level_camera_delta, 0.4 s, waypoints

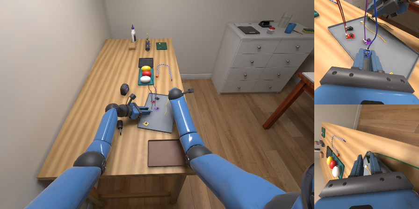R 124 659 718, 14 68 73, 50 59 -64, 22. L -60 684 614, 75 50 44, 51 0 -86, 21. Camera 707, 0 72 70, 100 0 0

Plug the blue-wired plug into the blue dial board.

R500500500500500500500 L500499500500500500512
